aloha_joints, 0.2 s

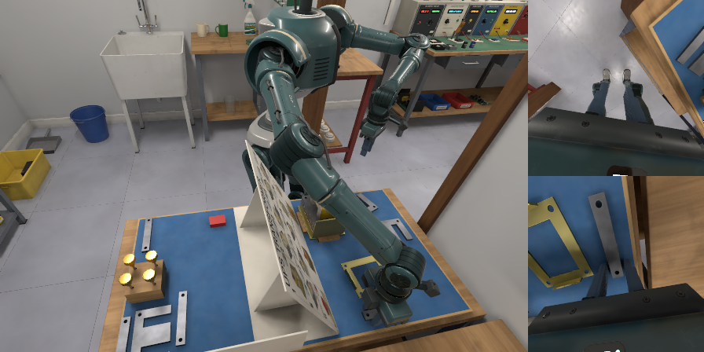R joints 78 56 -112 52 -75 61 -47, 498 -520 25, 0 0 -100, 66 -75 0, 29. L joints 86 18 -107 114 -101 75 86, 329 18 104, 0 0 -100, -21 -98 0, 30. Torso joints 492. Base. Camera 386 -897 693, -35 66 -66, 87 49 4
[1.509, 0.318, -1.866, 1.992, -1.755, 1.305, 1.493, 0.27, 1.369, 0.972, -1.951, 0.916, -1.310, 1.071, -0.817, 0.26, 0.492, 0.000, 0.000, 0.000]

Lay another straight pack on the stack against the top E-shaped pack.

[1.509, 0.318, -1.866, 1.992, -1.755, 1.305, 1.493, 0.27, 1.369, 0.972, -1.951, 0.916, -1.310, 1.071, -0.817, 0.08, 0.492, 0.000, 0.000, 0.000]
